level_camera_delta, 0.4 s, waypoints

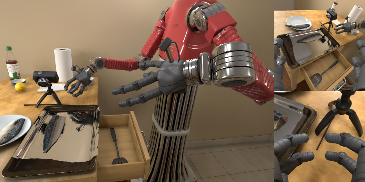R -348 404 849, -58 67 -47, -62 3 79, 26, tips 18 -24 131, 18 17 131, -18 17 131, -18 -17 131. L 4 160 436, -79 37 48, 41 -25 88, 126, tips 18 74 147, 18 -74 147, -18 -74 147, -18 74 147. Camera 610, 3 39 92, 100 -7 0

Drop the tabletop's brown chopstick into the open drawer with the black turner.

R490516491504506499492t500506499i500494498m500494498r500506498 L500500500
